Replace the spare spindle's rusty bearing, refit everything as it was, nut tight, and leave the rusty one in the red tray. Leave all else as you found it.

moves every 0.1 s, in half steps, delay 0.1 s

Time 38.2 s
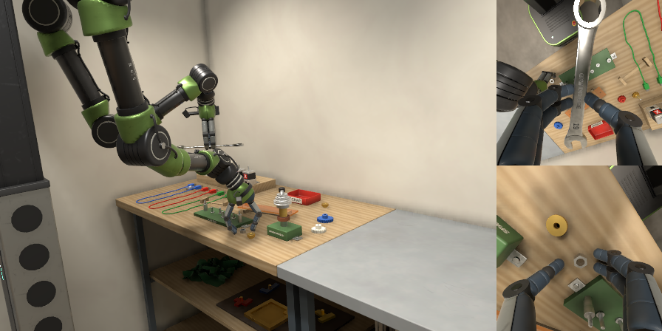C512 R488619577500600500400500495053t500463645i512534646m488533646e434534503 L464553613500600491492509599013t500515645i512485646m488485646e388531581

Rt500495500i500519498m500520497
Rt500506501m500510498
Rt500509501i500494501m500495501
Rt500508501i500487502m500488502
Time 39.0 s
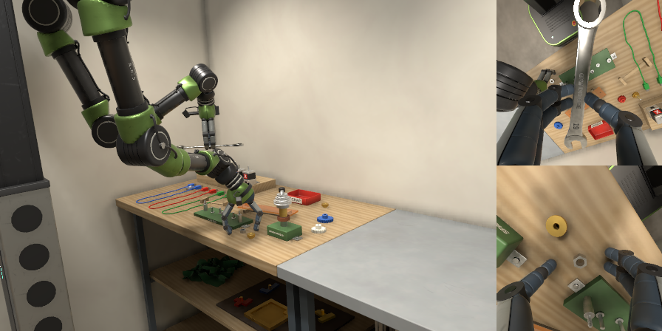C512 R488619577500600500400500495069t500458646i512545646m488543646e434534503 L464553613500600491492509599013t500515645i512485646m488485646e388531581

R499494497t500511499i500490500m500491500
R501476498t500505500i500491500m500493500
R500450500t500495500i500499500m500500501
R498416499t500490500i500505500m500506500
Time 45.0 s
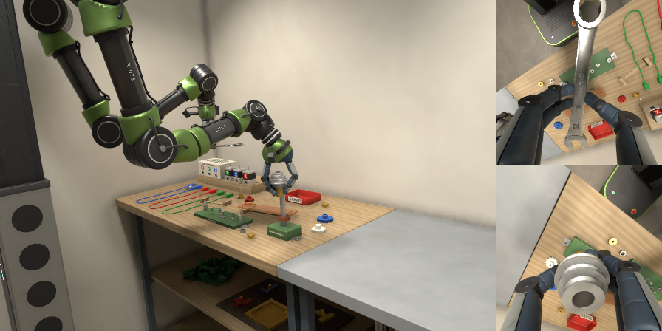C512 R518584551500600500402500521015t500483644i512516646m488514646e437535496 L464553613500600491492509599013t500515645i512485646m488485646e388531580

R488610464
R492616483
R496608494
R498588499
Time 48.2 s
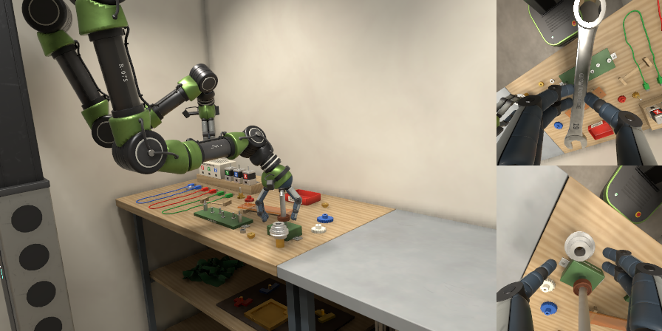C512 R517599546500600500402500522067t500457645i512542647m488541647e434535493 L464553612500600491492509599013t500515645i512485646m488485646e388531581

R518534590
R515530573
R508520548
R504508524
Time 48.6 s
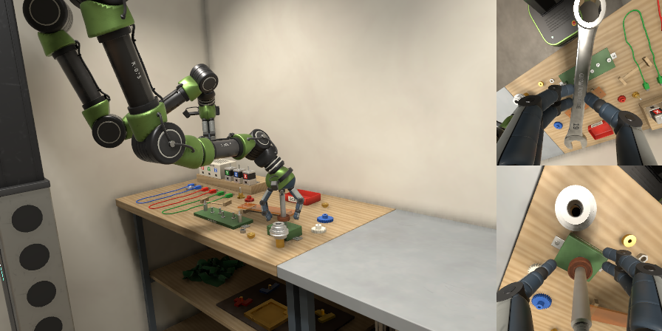C512 R520605561500600500402500522067t500457645i512542647m488541647e443532504 L464553613500600491492509599013t500515645i512485646m488485646e388531581

hold
hold
hold
R498500499498500499500
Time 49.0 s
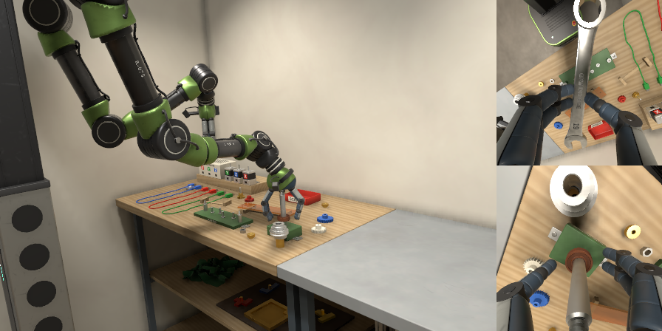C512 R521606565500600500402500522067t500457645i512542647m488541647e445531507 L464553613500600491492509599013t500515645i512485646m488485646e388531580

hold
hold
hold
Rt500505500i500495500m500495500
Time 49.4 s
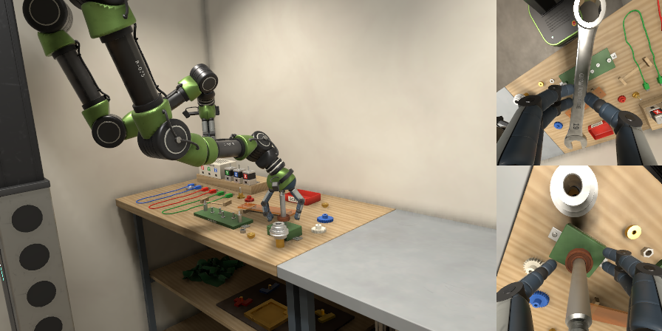C512 R521606565500600499402500522067t500457645i512542647m488541647e446531507 L464553613500600491492509599013t500515645i512485646m488485646e388531580

hold
Rt500505500i500495500m500495500
Rt500505500i500495500m500495500
Rt500505500i500495500m500495500
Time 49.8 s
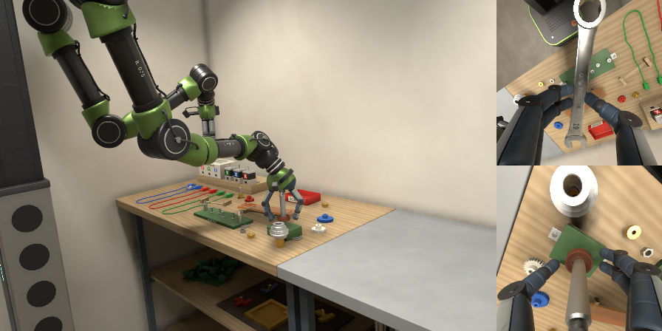C512 R521606565500600499402500522057t500462645i512537647m488537647e445531507 L464553613500600491492509599013t500515645i512485646m488485646e388531580

Rt500505500i500495500m500495500
Rt500505500i500495500m500495500
Rt500504500i500495500m500495500
Rt500504500i500495500m500495500
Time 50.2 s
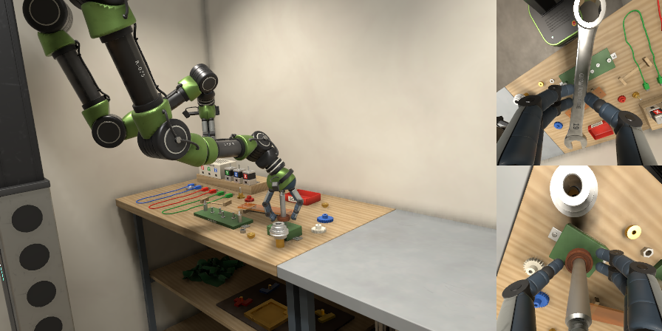C512 R521606565500600499402500522046t500469645i512532647m488531647e445531507 L464553613500600491492509599013t500515645i512485646m488485646e388531580

Rt500504500i500495500m500495500 Lt500468481i500528485
Rt500504500i500495500m500495500
Rt500504500i500495500m500495500
Rt500499500i500495500m500495500
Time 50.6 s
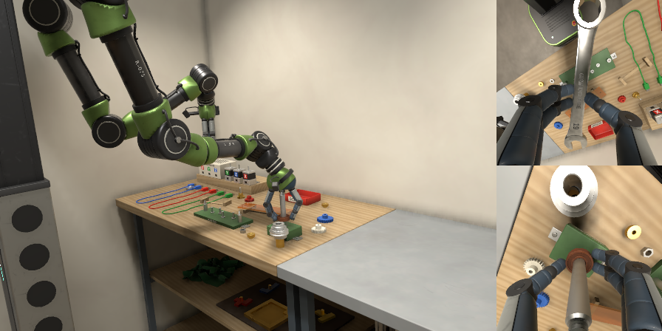C512 R521606565500600499402500522036t500473645i512526647m488525647e445531507 L464553613500600491492509599013t500515644i512485646m488485646e388531580

Rt500499500i500498500m500499500
Rt500506499i500496499m500497499
Rt500513497i500493498m500493498
Rt500518494i500489496m500488496
Ri500488496
R498490499t500516495i500487496m500487496
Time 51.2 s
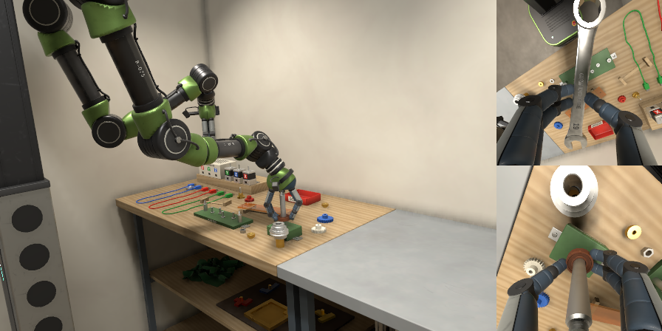C512 R521606565500600499402500522031t500475645i512524646m488523646e445531507 L464553613500600491492509599013t500515644i512485646m488485646e388531580

R496474498
R496448498
R496418498
R496394498
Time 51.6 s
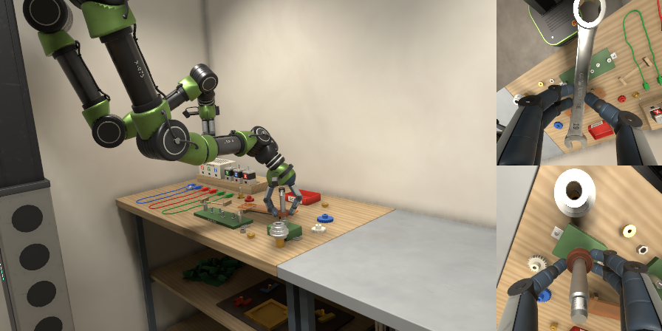C512 R521601565500600499402500522031t500475645i512524646m488523646e445532506 L464553613500600491492509599013t500515644i512485646m488485646e388531580

R496380498
R503386495500502500500
R516410485500506500500
R538436471500514500500
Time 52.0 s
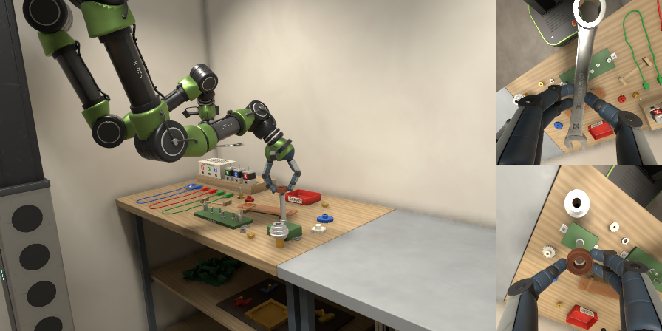C512 R521581564501600500403501523031t500475645i512524646m488523646e444532505 L464553613500600491492509599013t500515644i512485646m488485646e388531580

R564460453500522500500
R585474436500530500500
R598482427500534500500
R603480422500538500500
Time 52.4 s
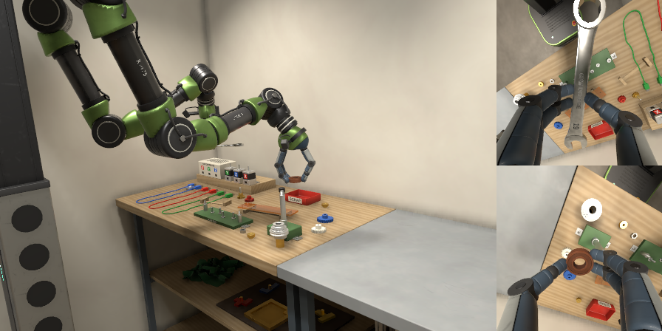C512 R533574556500600500407500536031t500475645i512524646m488523646e449530507 L464553613500600491492509599013t500515644i512485646m488485646e388531580

R603480420500538500500
R602480419500538500500
R603480422501538498500
R600480423501536498500
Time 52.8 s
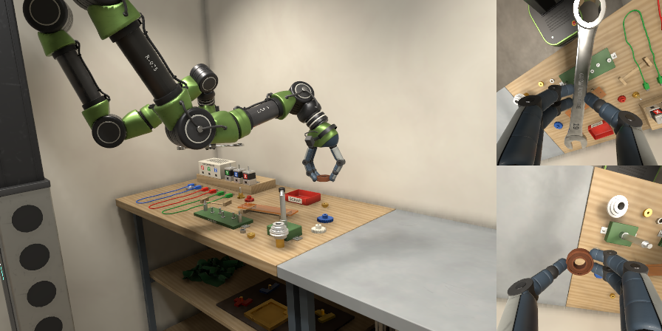C512 R552571542499600500418499557031t500475645i512524646m488523646e462526508 L464553613500600491492509599013t500515644i512485646m488485646e388531580

R596480426500534500500
R586482434500532500500
R566484449499526497500
R542488467499516497500
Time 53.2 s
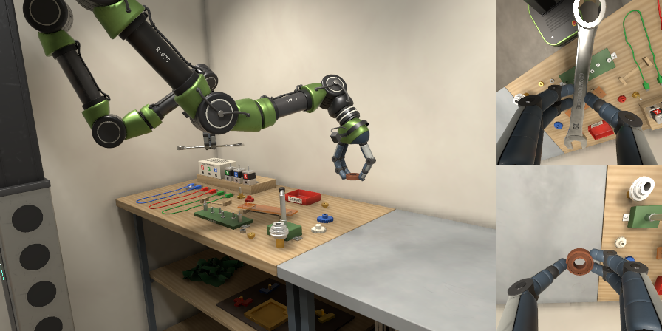C512 R570568529499600501432499573031t500475645i512524646m488523646e477517508 L464553613500600491492509599013t500515644i512485646m488485646e388531580

R518492484
hold
hold
hold
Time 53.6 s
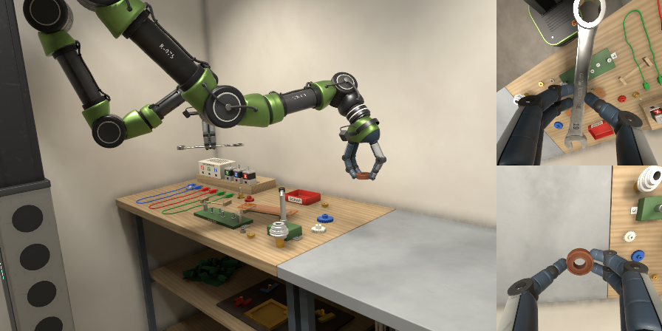C512 R574567526500600501435500576031t500475645i512524646m488523646e482514507 L464553612500600491492509599013t500515644i512485646m488485646e388531580

hold
B500500502
B502500510
B505499523
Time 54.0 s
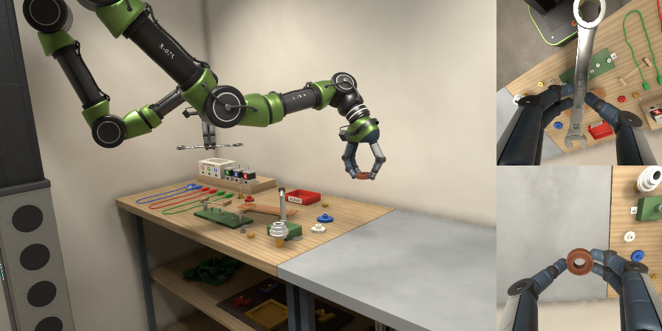C512 R574567527500600500435500576031t500475645i512524646m488523646e482514508 L463553613500600491492509599013t500515644i512485646m488485646e388531580

B508499536
R498498504 B511498547
B513498557
B515498565
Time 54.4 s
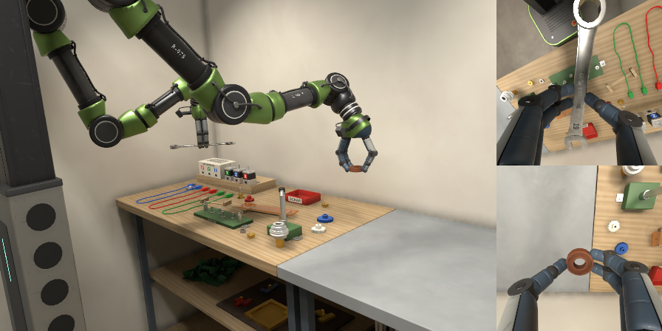C512 R575567553500600501426500568031t500475645i512524646m488523646e485514520 L455553625501600492480509598013t500515644i512485646m488485646e384531583

B516499571
B517499574
B516498574
B515498571
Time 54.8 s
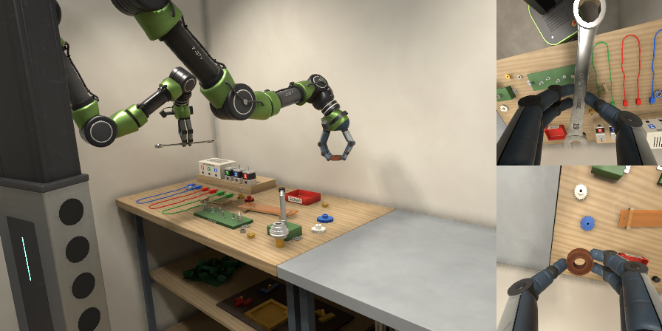C512 R568567600500600500413500550031t500475645i512524646m488523646e488514547 L435553644503600492459509591013t500515644i512485646m488485646e376531587

B515498567
B514499560
B511499550
B508499539
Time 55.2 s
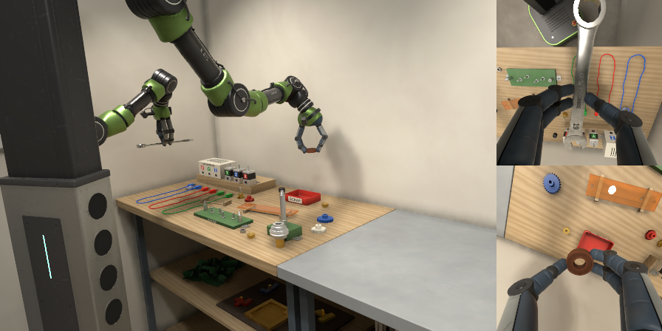C512 R554567640500600500405500532031t500475645i512524646m488523646e485514573 L414553656505600493442509581013t500515644i512485646m488485646e367531589

B506499527
B503499514
hold
hold
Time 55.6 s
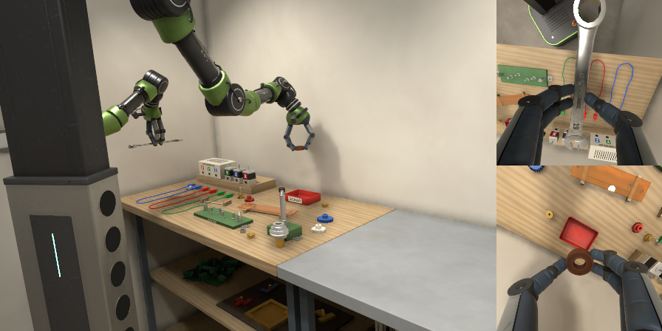C512 R546567653500600500403500525031t500475645i512524646m488523646e482514584 L406553660505600493436509577013t500515644i512485646m488485646e363531589

hold
hold
hold
hold
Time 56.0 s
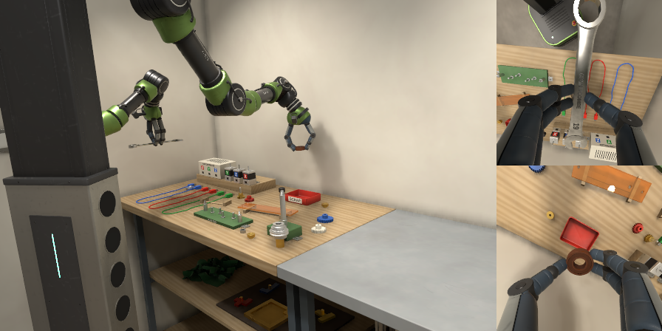C512 R547567652500600500403500525031t500475645i512524646m488523646e482514584 L407553659505600493436509577013t500515644i512485646m488485646e363531589

hold
hold
R498496497500502500500
hold
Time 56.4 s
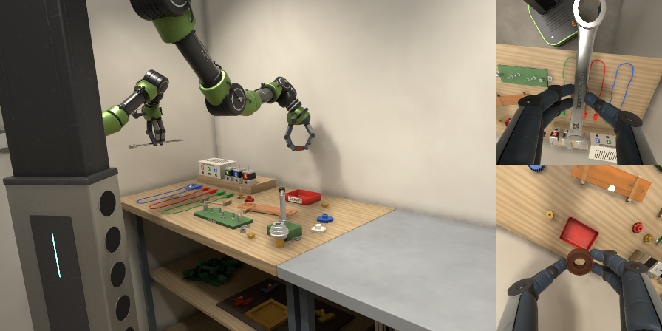C512 R547567652500600500403500525031t500475645i512524646m488523646e482514584 L407553660505600493436509577013t500515644i512485646m488485646e363531589

hold
hold
R497500499 L497502499
R496510498e502510503 L497512499e502512503
R496526498e502528503 L496526498e502528503
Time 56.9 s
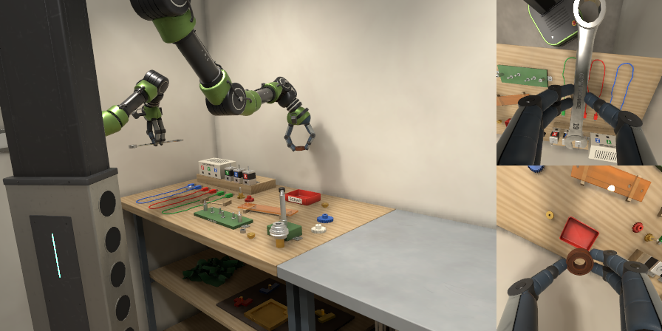C512 R547568652500600500403500526031t500475645i512524646m488523646e482514584 L407554660505600493436509577013t500515644i512485646m488485646e363531589

R496542498e502542503 L496542498e502544503
R499554498e502546503 L496554498e501550502
R499558498e502548503 L499560498e500550500
R499554498e502546503 L499556498e500550500
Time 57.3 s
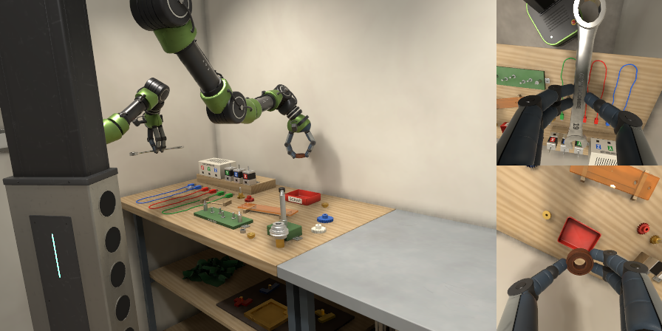C512 R547576652500600500403500526031t500475645i512524646m488523646e482520584 L407562659505600493436509577013t500515644i512485646m488485646e363538589

R496548498e502546503 L498548497e501548502
R496546498e502546503 L496546498e502548503
R496546498e502546503 L496546498e502548503
R496544498e502546503 L497546499e502548503
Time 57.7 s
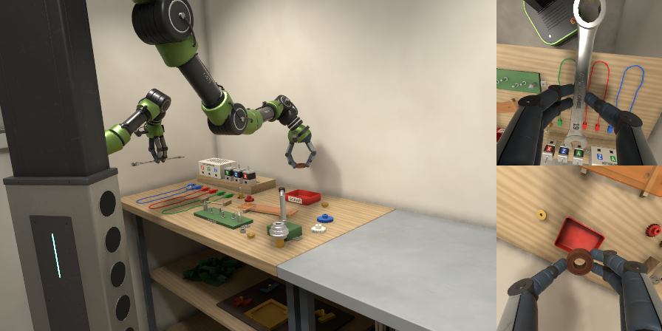C512 R547586652500600500403500526031t500475645i512524646m488523646e482529584 L407572659505600493436509577013t500515644i512485646m488485646e363547589

R497546499e502546503 L497546499e502548503
R497546499e502546503 L497546499e502548503
R497546499e502546503 L497546499e502548503
R498544497e502546503 L496544498e502548503
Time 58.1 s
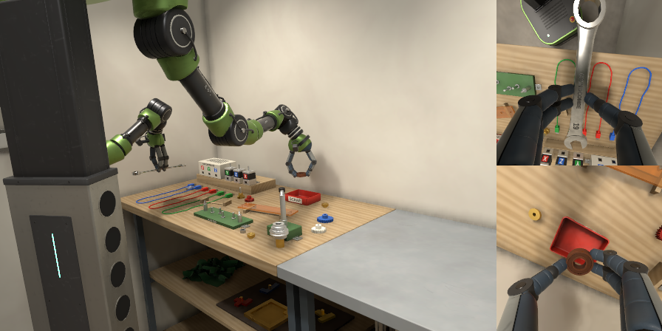C512 R547595652500600500403500526031t500475645i512524646m488523646e482538584 L407581659505600493436509577013t500515644i512485646m488485646e363556589

R498536497e502546503 L496538498e503548505
R498526497e502538503 L498526497e506540506
hold
hold
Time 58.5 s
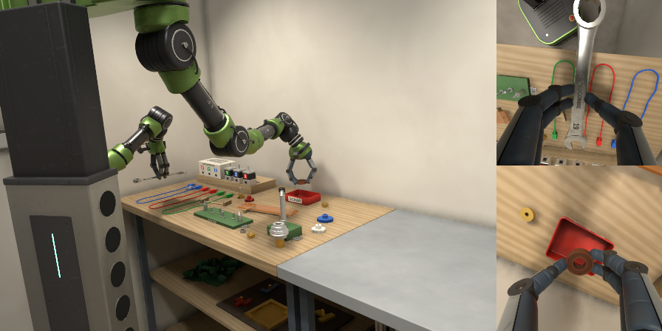C512 R547601652500600500403500526031t500475645i512524646m488523646e482547584 L407587659505600493436509577013t500515644i512485646m488485646e363564589

L497498499
hold
hold
R497512499
R497528499
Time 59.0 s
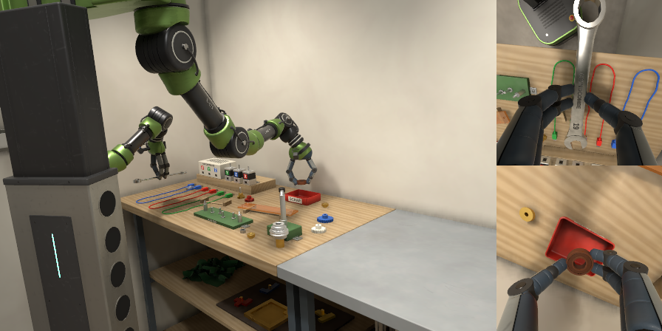C512 R547602652500600500403500526031t500475645i512524646m488523646e482548584 L407587659505600493436509577013t500515644i512485646m488485646e363565590

R497550499
R496562498
R496560498
R496550498
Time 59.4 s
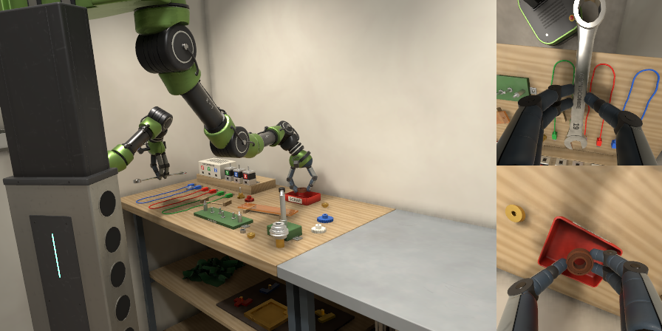C512 R547611652500600500403500526031t500475645i512524646m488523646e482548584 L407587659505600493436509577013t500515644i512485646m488485646e363565590

R497534499
R497522499
R497510499
hold
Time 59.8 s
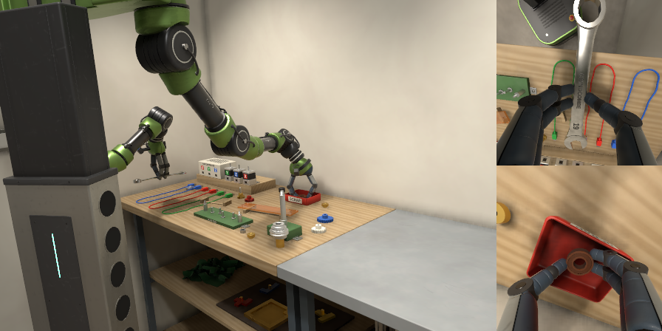C512 R547618652500600500403500526031t500475645i512524646m488523646e482547585 L407587659505600493436509577013t500515644i512485646m488485646e363565590

hold
hold
Rt500508498i500493498m500493498
Rt500501500i500500501m500499500
Rt500499500i500502500m500502500
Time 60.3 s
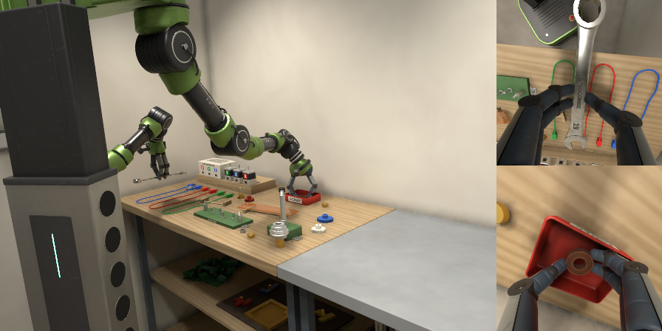C512 R547618652500600500403500526031t500475645i512524646m488523646e483546585 L407587659505600493436509577013t500515644i512485646m488485646e363565590

Rt500498500i500503500m500503500
Rt500497500i500504500m500504500
Rt500497500i500504500
Rt500497500i500504500m500503500
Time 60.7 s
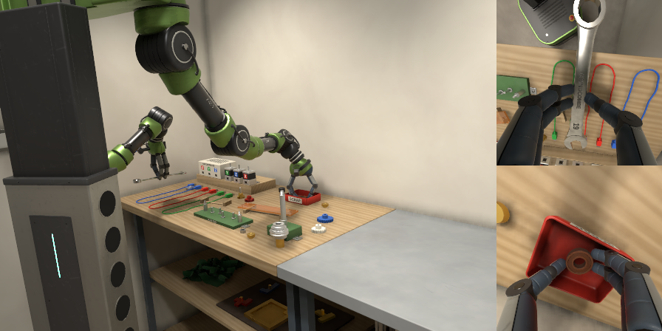C512 R547618652500600500403500526036t500472645i512526646m488525646e483546585 L407587659505600493436509577013t500515644i512485646m488485646e363565590

Rm500503500
Ri500503500m500503500
Ri500503500
hold
Ri500503501
R498488497t500498500
R496474498
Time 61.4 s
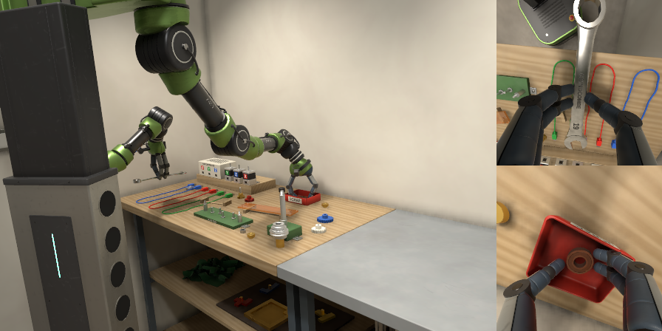C512 R547618652500600500403500526042t500470645i512529646m488529646e483547585 L407587659505600493436509577013t500515644i512485646m488485646e363565590

R497448499t500501500i500501500m500499500
R497420499500498500500m500501500
R495400503500490500500t500501500
R492388507500480500500
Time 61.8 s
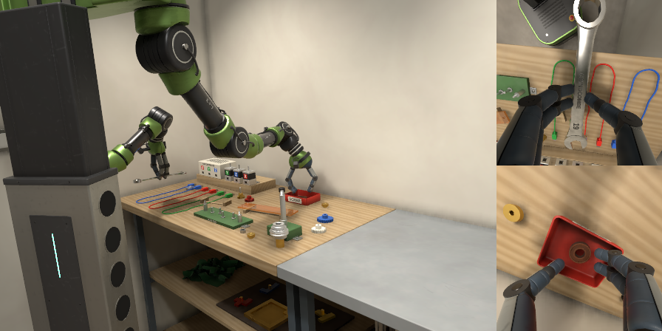C512 R546608652500600500403500525043t500470645i512530647m488529646e482548584 L407587659505600493436509577013t500515644i512485646m488485646e363565590

R488392511499472498500
R487402514499466498500
R487416517498462501500
R486422520498460501500
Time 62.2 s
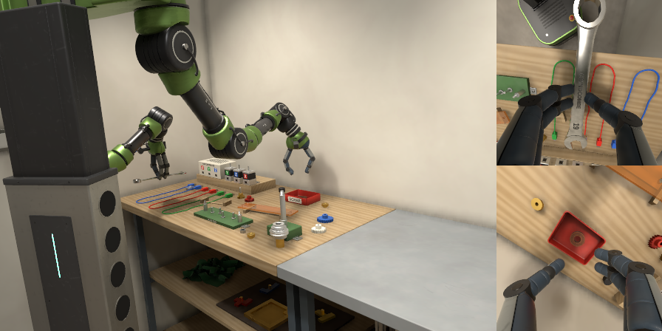C512 R545589655501600500400500508043t500470645i512530647m488530646e481548584 L407587659505600493436509577013t500515644i512485646m488485646e363565590

R487430517500462500500
R489442513500468500500
R491460508500478500500
R495478503
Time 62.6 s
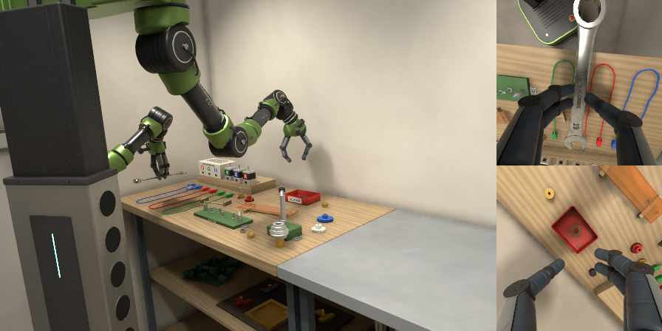C512 R543578658500600500401500486043t500470645i512530647m488530646e481547585 L407587659505600493436509577013t500515644i512485646m488485646e363565590

hold
R497496499
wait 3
B500500501
B500500507
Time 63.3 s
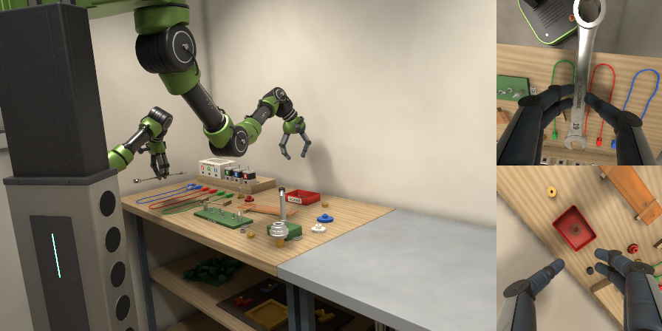C512 R543576658500600500402500483043t500470645i512530647m488530646e481547585 L407587659505600493436509577013t500515644i512485646m488485646e363565590

B501501518
B502501530
B502502542
B503503553
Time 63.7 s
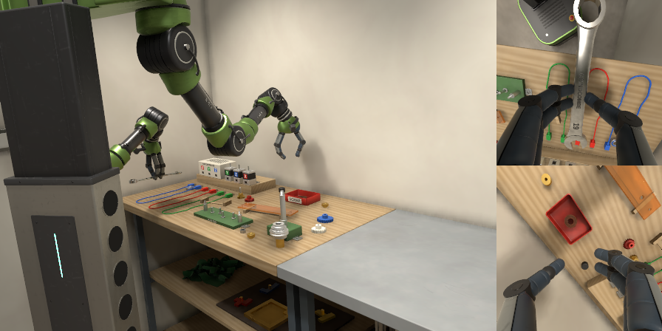C512 R536576666500600500403500478043t500470645i512530647m488530646e478547591 L400587660505600494433508573013t500515644i512485646m488485646e360565589

B503503562
B503503568
B503503572
B504503574
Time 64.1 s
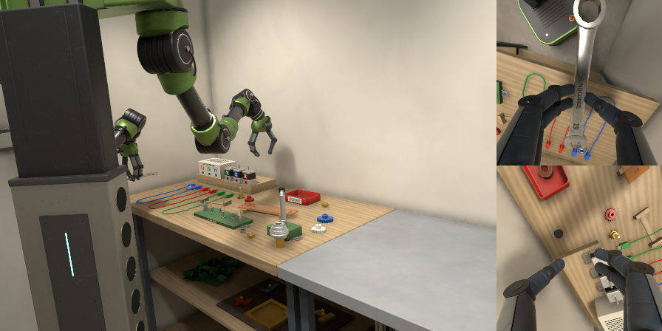C512 R507577693500600499408500460043t500470645i512530647m488530646e465547607 L375587662507600494420509560013t500515644i512485646m488485646e349565584

B504503575
B504503572
B503503567
B503503561
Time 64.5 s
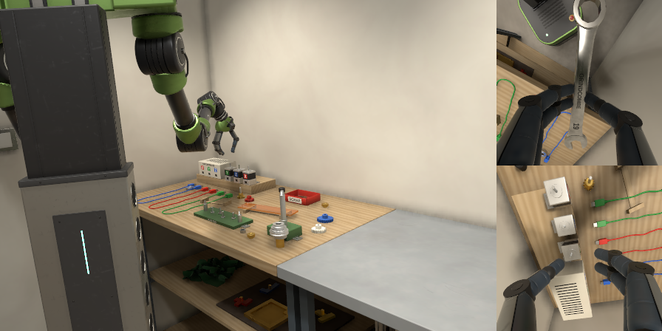C512 R467577717500600499420500440043t500470645i512530647m488530646e445547624 L345587657508600496409509540013t500515644i512485646m488485646e337565575

B503503553
B502502542
B501501530
L502498498 B501500518
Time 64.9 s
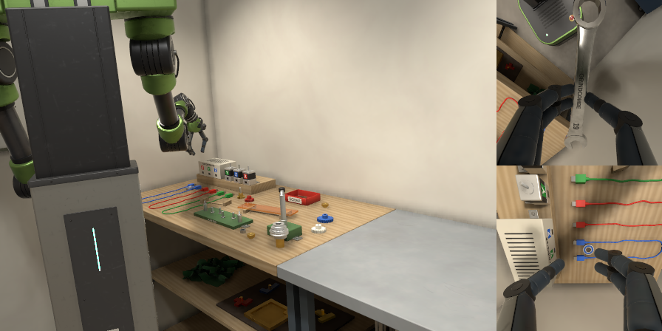C512 R434576728501600500430500428043t500470645i512530647m488530646e428547633 L323587649509600498403509525013t500515644i512485646m488485646e330565567

hold
hold
hold
hold
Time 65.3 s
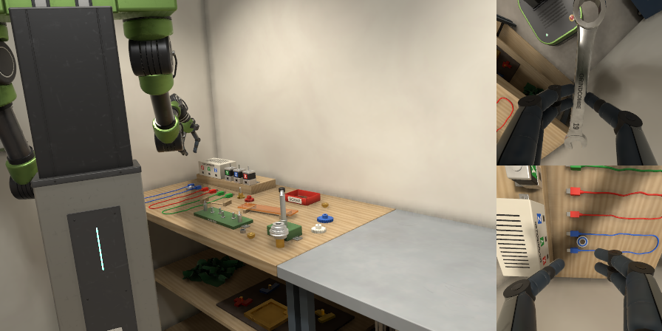C512 R428576730500600500433500426043t500470645i512530647m488530646e424547635 L320587648508600498403509522013t500515644i512485646m488485646e329565566

hold
R496514497500502500500t500497500i500502500m500502500
R494534497500504500500t500495500i500504500m500505500
R490566499500508500500
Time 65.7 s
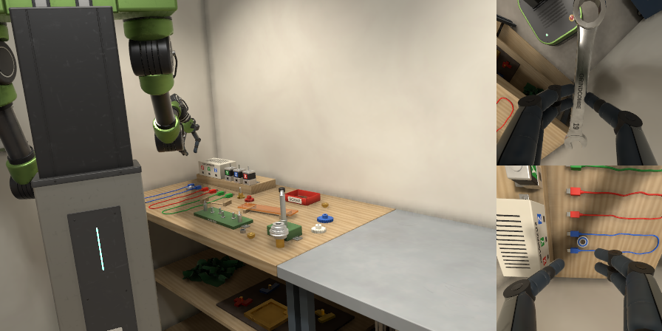C512 R428577730500600500433500426044t500469645i512531647m488530646e424547635 L320587648508600498403509522013t500515644i512485646m488485646e329565566

R488588500502510500500
R486608500502512500500
R486616498502512500500
R486614498500512500500
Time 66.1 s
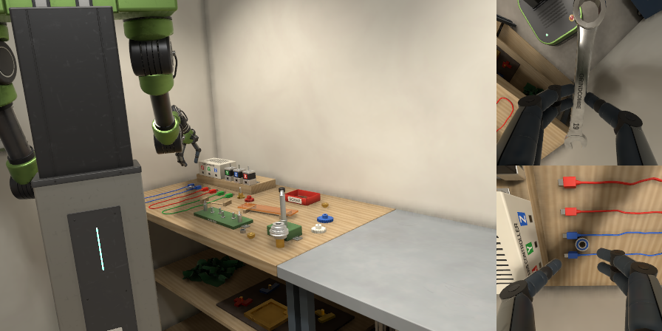C512 R426592731500600500428500430052t500465645i512534647m488534646e424549633 L320587648508600498403509522013t500515644i512485646m488485646e329565566

R488606498500510500500
R492586499
R494568497
R498546498
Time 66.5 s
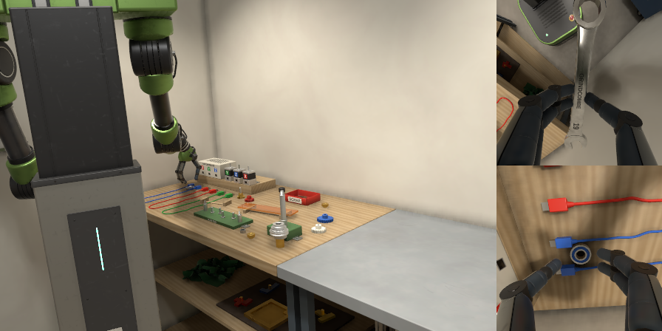C512 R424612731500600499424500435052t500465645i512534647m488535646e422548634 L320587648508600498403509522013t500515644i512485646m488485646e329565566

R498528498
R501512496
hold
hold
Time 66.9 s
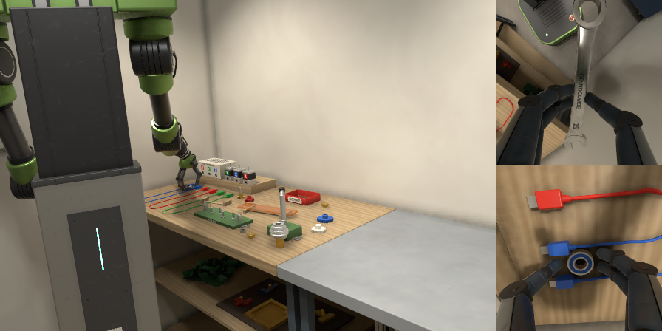C512 R424618731500600499424500435052t500465645i512534647m488535646e422547635 L320587648508600498403509522013t500515644i512485646m488485646e329565566

R498498498
hold
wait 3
R498498500502502500500i500501500
R496498501
